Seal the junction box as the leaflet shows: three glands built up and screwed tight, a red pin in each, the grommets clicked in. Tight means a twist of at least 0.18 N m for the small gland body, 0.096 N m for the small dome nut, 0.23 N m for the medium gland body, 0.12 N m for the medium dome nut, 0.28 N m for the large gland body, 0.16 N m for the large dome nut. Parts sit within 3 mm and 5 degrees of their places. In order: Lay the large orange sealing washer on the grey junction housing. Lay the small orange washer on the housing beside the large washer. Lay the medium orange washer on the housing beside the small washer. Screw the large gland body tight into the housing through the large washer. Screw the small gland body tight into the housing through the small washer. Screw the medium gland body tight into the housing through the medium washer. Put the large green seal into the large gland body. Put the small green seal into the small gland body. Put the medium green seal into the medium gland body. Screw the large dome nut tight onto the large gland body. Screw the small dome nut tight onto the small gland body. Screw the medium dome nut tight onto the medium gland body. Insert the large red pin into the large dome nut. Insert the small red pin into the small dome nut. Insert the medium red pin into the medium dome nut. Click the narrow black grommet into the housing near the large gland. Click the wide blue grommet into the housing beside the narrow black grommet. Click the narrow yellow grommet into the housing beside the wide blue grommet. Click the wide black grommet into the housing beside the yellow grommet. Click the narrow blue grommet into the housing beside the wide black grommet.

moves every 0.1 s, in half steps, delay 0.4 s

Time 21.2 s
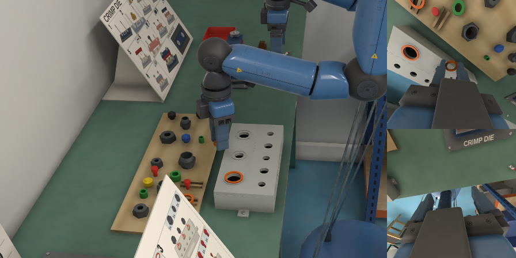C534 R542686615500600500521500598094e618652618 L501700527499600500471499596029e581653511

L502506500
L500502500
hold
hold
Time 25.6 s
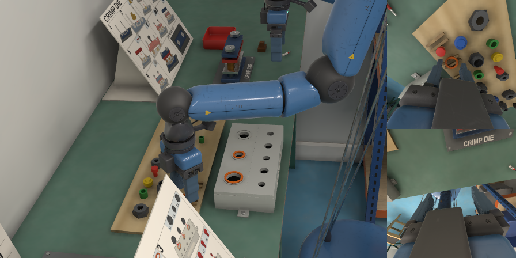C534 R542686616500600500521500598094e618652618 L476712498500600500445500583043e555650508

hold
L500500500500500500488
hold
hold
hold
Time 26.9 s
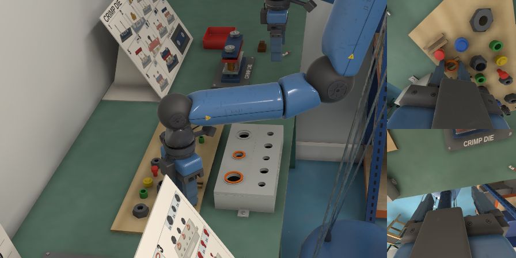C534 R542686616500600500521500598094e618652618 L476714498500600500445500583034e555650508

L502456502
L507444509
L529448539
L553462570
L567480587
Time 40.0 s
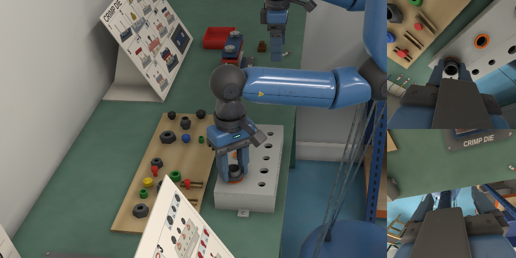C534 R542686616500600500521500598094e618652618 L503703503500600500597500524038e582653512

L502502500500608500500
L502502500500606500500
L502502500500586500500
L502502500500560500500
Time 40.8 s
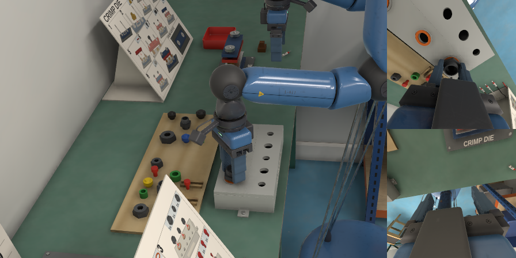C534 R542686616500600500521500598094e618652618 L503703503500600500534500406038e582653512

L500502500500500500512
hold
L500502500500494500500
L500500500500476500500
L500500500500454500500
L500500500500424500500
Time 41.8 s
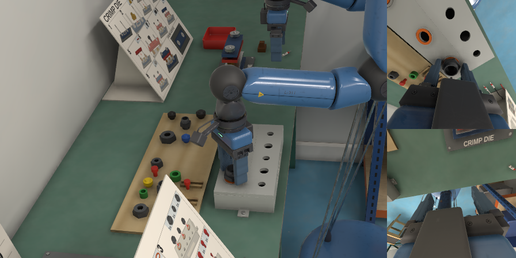C534 R542686615500600500521500598094e618652618 L503704503500600500561500421050e582653512

L500498500500386500500
L500498500500386500500
L500500500500386500500
L500500500500386500500
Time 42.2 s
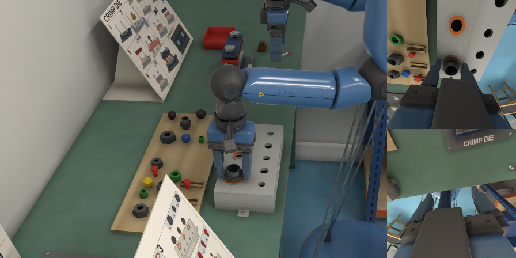C534 R542686616500600500521500598094e618652618 L503704503500600500600500496050e582653512

L500500500500388500500
L500500500500388500500
L500500500500386500500
L500498500500386500500
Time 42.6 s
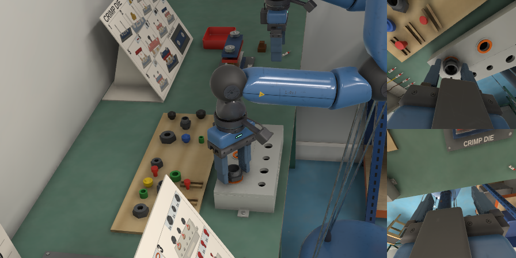C534 R542686616500600500521500598094e618652618 L503703503500600500567500575050e582653512

L500498500500386500500
L500500500500386500500
L500500500500388500500
L500500500500386500500
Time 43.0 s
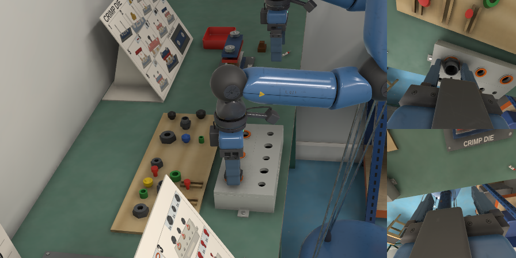C534 R542686616500600500521500598094e618652618 L503703503500600500486500599050e583653512

L500500500500386500500
L500500500500386500500
L500500500500386500500
L500500500500388502500
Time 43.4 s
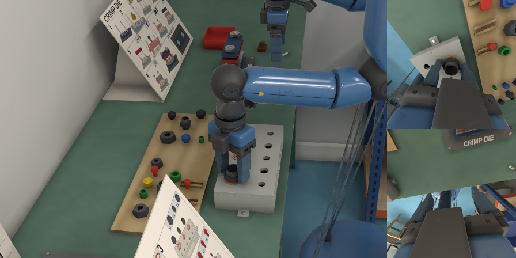C534 R542686616500600500521500598094e618652618 L503703503500600499415500552050e582653512

L500498500500392502500
L502498500500412500500
L500500500500440500500
L500500500500468500500
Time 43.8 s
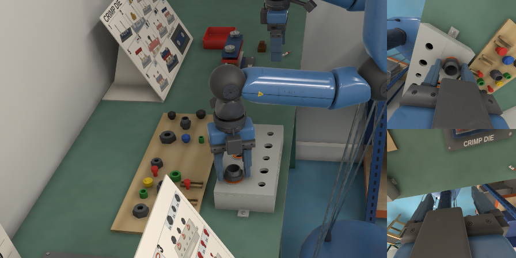C534 R542686616500600500521500598094e618652618 L503704503500600500405500468050e582653512

hold
hold
L500500500500502500460
L500500500500502500460
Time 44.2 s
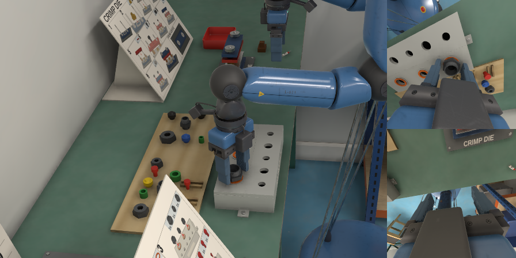C534 R542686616500600500521500598094e618652618 L503703503500600500432500427050e582653512

L500500500500502500460
L500500500500504500460
L500500500500522500490
L500500500500546500490
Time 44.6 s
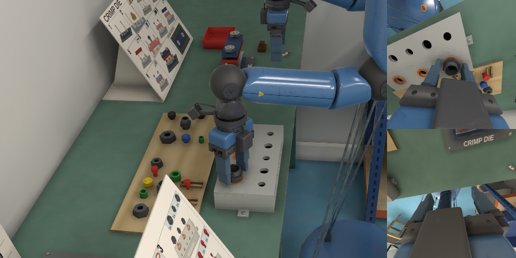C534 R542686616500600500521500598094e618652618 L503703503500600500432500427042e582653512

L500500500500576500490
L500500500500600500500
L500500500500610500500
L500500500500614500500
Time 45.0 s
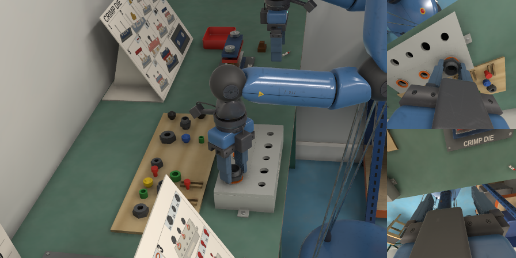C534 R542686616500600500521500598094e618652618 L503703503500600500420500440038e582653512

L500500500500614500500
L500500500500614500500
L500500500500614500500
L502500500500614500500
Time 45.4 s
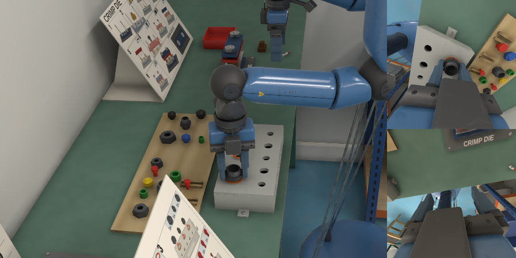C534 R542686615500600500521500598094e618652618 L503704503500600500402500518038e582653512

L502500500500614500500
L502500500500614500500
L502500500500614500500
L502500500500614500500
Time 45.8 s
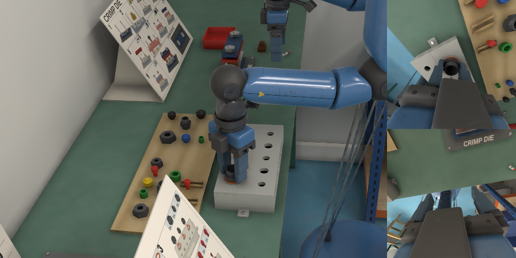C534 R542686616500600500521500598094e618652618 L503704503499600500451500587038e582653512

L502500500500614500500
L502500500500614500500
L502500500500614500500
L502500500500614500500
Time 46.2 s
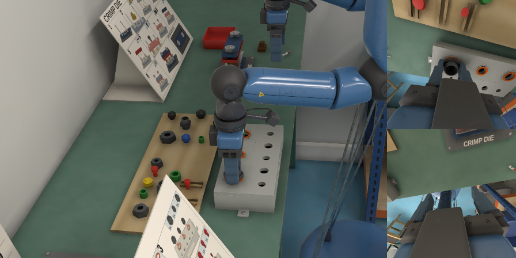C534 R542686616500600500521500598094e618652618 L503704503500600500536500593038e582653512

L502500500500614500500
L502500500500614500500
L500500500500614500500
L500500500500614500500
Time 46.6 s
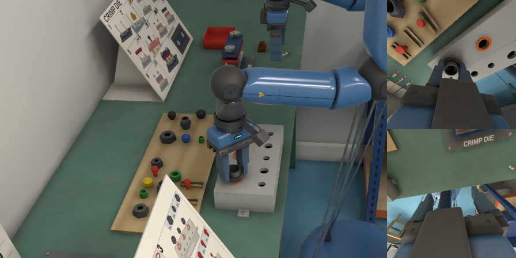C534 R542686616500600500521500598094e618652618 L503704503500600500595500531038e582653512

L500500500500614500500
L500500500500610500500
L500500500500588500500
L500500500500560500500
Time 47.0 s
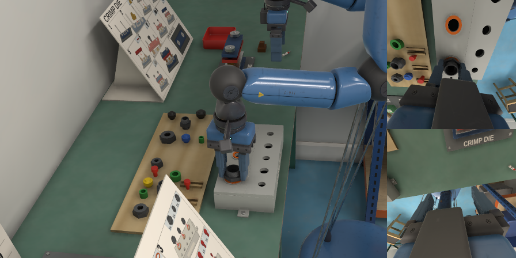C534 R542686616500600500521500598094e618652618 L503704503500600500585500447038e582653512

L500500500500532500500
hold
hold
L500500500500500500514
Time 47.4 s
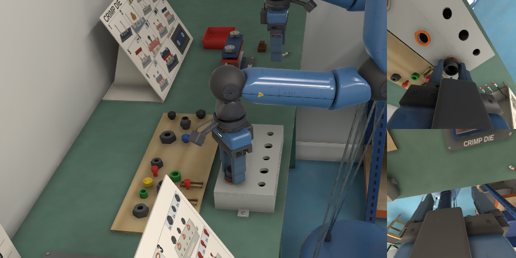C534 R542686615500600500521500598094e618652618 L503704503500600500533500406038e582653512

L500500500500498500512
hold
L500500500500496500500
L500498500500478500500
L500498500500454500500
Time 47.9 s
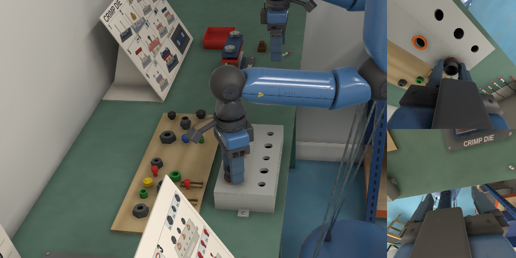C534 R542686615500600500521500598094e618652618 L503704503500600500529500404038e582653512

L500500500500424500500
L500500500500400500500
L500500500500390500500
L500500500500386500500
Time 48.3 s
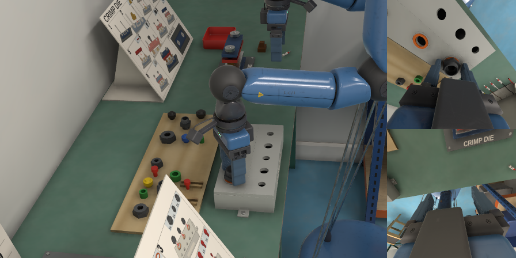C534 R542686616500600500521500598094e618652618 L503704503500600500541500409050e582653512

L502500500500386500500
L502498500500386500500
L500498500500386500500
L500500500500386500500
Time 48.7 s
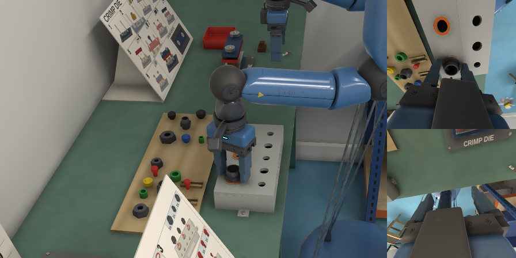C534 R542686616500600500521500598094e618652618 L503704503500600500593500463050e582653512

L500500500500388500500
L500500500500388500500
L500500500500386500500
L500500500500386500500
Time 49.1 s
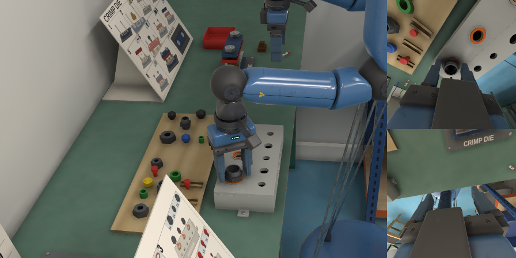C534 R542686616500600500521500598094e618652618 L503704503500600500587500549050e583653512

L500498500500386500500
L500498500500386500500
L500500500500386500500
L500500500502388500500
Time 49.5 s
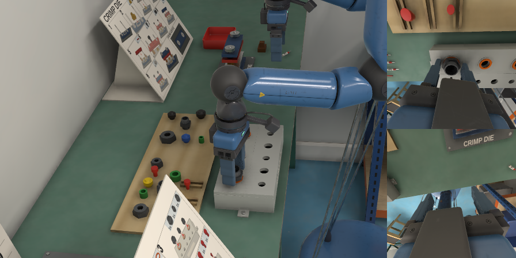C534 R542686616500600500521500598094e618652618 L503704503499600500519500598050e583653512

L500500500502388500500
L500500500500386500500
L500500500500386500500
L500498500500386500500
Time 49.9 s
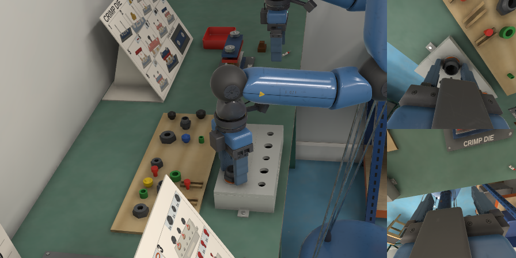C534 R542686616500600500521500598094e618652618 L503704503500600500436500577050e583653512

L500498500500386500500
L500500500500392500500
L500500500500414500500
L500500500500440500500
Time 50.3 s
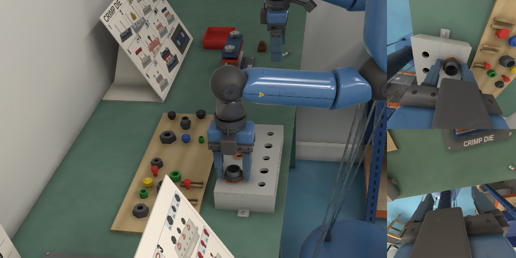C534 R542686616500600500521500598094e618652618 L503704503500600500400500500050e582653512

L500500500500468500500
hold
hold
L500498500500502500460
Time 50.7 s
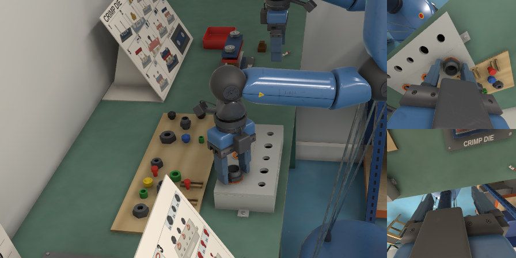C534 R542686616500600500521500598094e618652618 L503704503500600500426500433050e582653512

L500498500500502500460
L500500500500500500460
L500500500500504500460
L500500500500522500500
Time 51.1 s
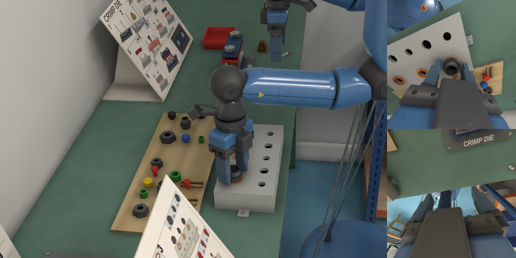C534 R542686616500600500521500598094e618652618 L503704503500600500432500427050e582653512

L500500500500546500500
L500500500500576500500
L500500500500600500500
L500500500500612500500
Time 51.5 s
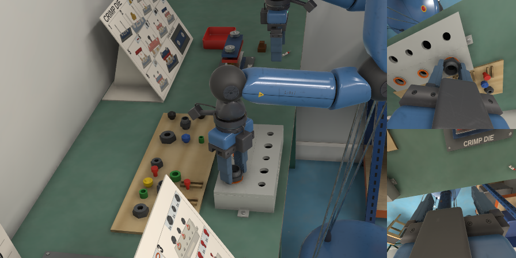C534 R542686616500600500521500598094e618652618 L503704503500600500426500432038e582653512

L500500500500614500500
L500500500500614500500
L500500500500614500500
L500500500500614500500
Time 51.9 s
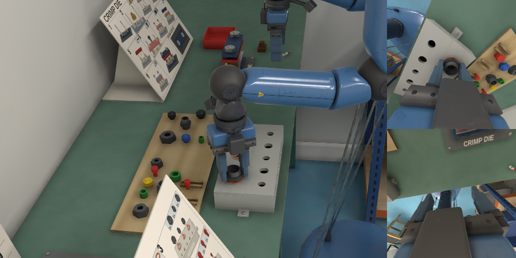C534 R542686616500600500521500598094e618652618 L503704503500600500400500497038e582653512

L500500500500614500500
L502500500500612500500
L502500500500612500500
L502500500500614500500
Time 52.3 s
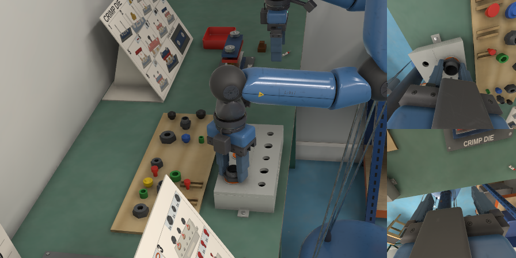C534 R542686616500600500521500598094e618652618 L503704503500600500434500575038e582653512

L502500500500614500500
L502500500500614500500
L502500500500614500500
L502500500500614500500
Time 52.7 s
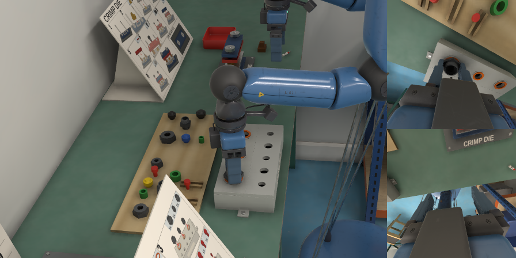C534 R542686616500600500521500598094e618652618 L503704503500600500515500599038e582653512

L502500500500614500500
L502500500500614500500
L500500500500614500500
L500500500500614500500
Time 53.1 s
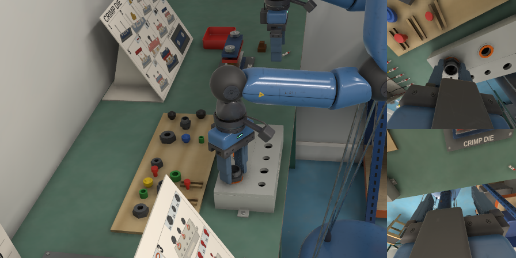C534 R542686616500600500521500598094e618652618 L503704503500600500586500551038e582653512

L500500500500614500500
L500500500500612500500
L500500500500608500500
L500500500500588500500
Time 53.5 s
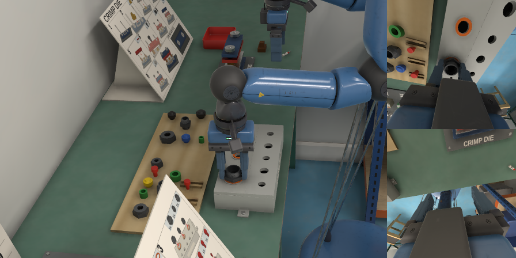C534 R542686616500600500521500598094e618652618 L503704503500600500594500466038e582653512

L500500500500560500500
L500500500500532500500
hold
hold
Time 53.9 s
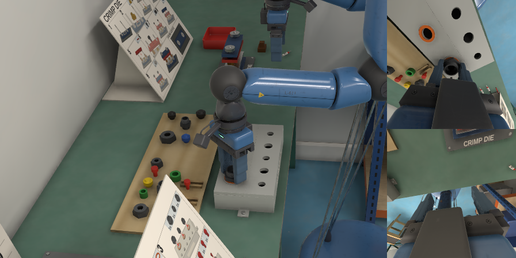C534 R542686615500600500521500598094e618652618 L503704503500600500543500410038e582653512

L500500500500500500514
L500500500500500500512
L500500500500498500500
L500500500500494500500
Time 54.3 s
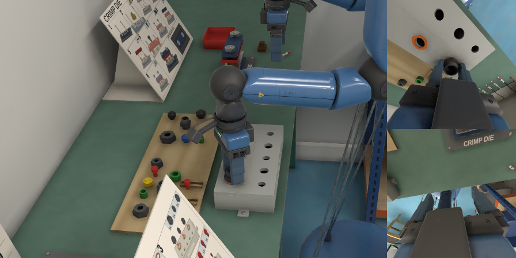C534 R542686615500600500521500598094e618652618 L503704503500600500530500404038e582653512

L500500500500478500500
L500500500500456500500
L500500500500430500500
L500500500500410500500
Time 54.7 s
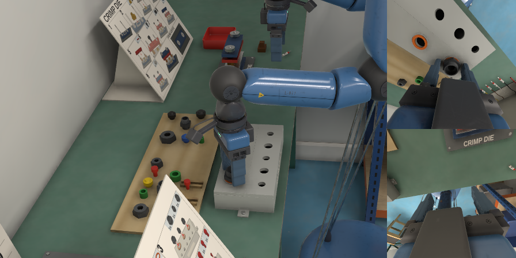C534 R542686616500600500521500598094e618652618 L503704503500600500531500405050e582653512

L502498500500400500500
L502498500500398500500
L500500500500400500500
L500500500500400500500
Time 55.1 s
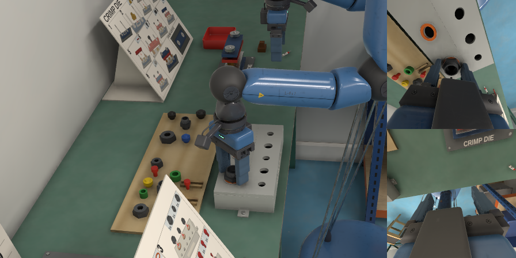C534 R542686616500600500521500598094e618652618 L503704503500600500574500432050e582653512

L500500500500398500500
L500500500500398500500
L500500500500400500500
L500498500500400500500
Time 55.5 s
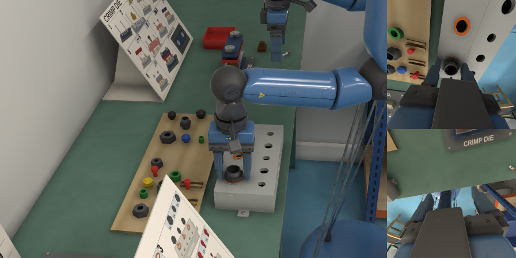C534 R542686616500600500521500598094e618652618 L503704503500600500600500504050e583653512

L500498500500398500500
L500500500500398500500
L500500500502400500500
L500500500502404500500
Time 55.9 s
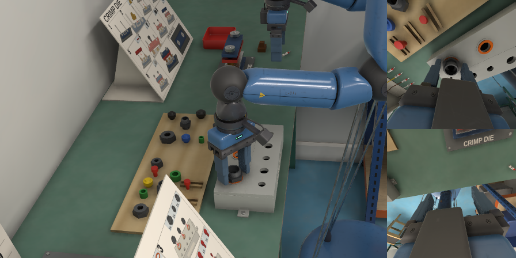C534 R542686616500600500521500598094e618652618 L503704503500600500568500573050e583653512

L500500500500420500500
L500500500500442500500
L500498500500470500500
hold
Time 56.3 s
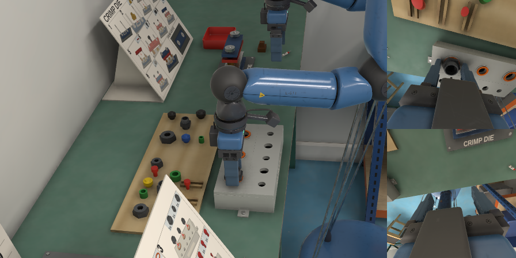C534 R542686616500600500521500598094e618652618 L503704503500600500498500600050e583653512

L500500500500498500500
hold
hold
L500500500500502500460
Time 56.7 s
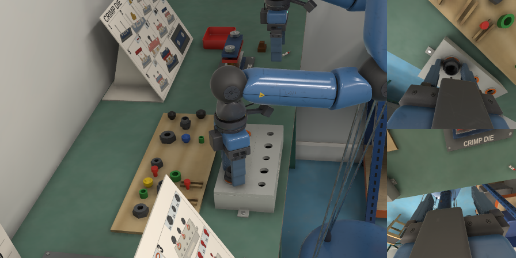C534 R542686616500600500521500598094e618652618 L503704503500600500471500596050e583653512

L500500500500502500460
L500498500500502500460
L500498500500504500500
L500500500500522500460
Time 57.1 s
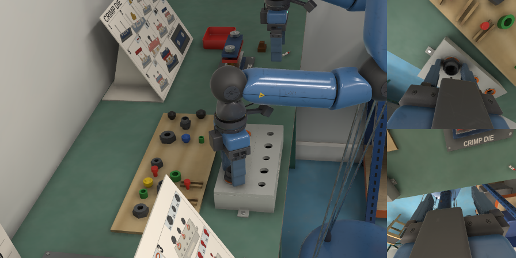C534 R542686616500600500521500598094e618652618 L503704503500600500470500596050e582653512

L500500500500544500490
L500500500500570500490
L500500500500590500490
L500500500500598500500
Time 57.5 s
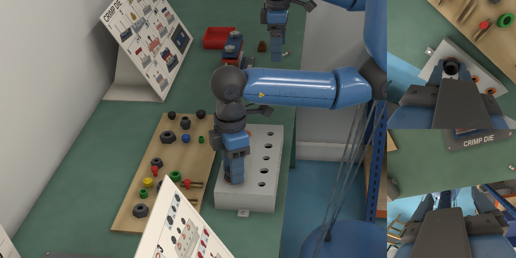C534 R542686616500600500521500598094e618652618 L503704503500600500478500598039e582653512

L500500500500600500500
L500500500500600500500
L500500500500600500500
L500500500500600500500
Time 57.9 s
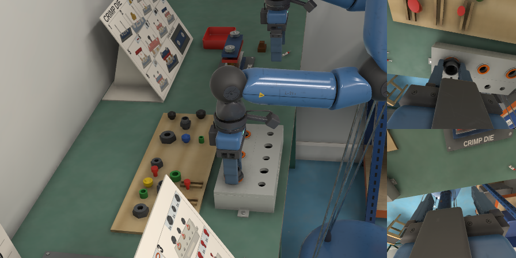C534 R542686616500600500521500598094e618652618 L503704503500600500540500591038e582653512

L500500500500600500500
L500500500500600500500
L500500500500598500500
L500500500500592500500
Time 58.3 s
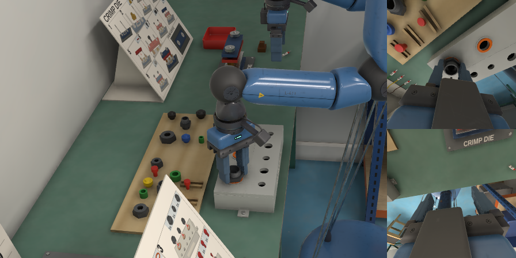C534 R542686616500600500521500598094e618652618 L503704503500600500593500537038e582653512

L500500500500580500500
L500500500500566500500
L500500500500554500500
L500500500500542500500
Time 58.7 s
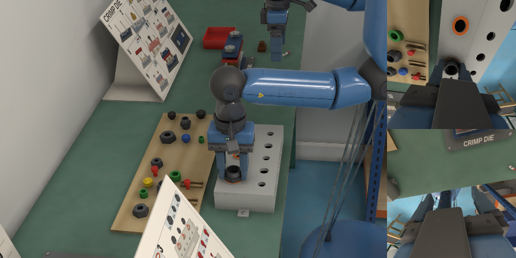C534 R542686616500600500521500598094e618652618 L503704503500600500593500464038e582653512

L500500500500532500500
L500500500500524500500
L500500500500520500500
L500500500500518500500
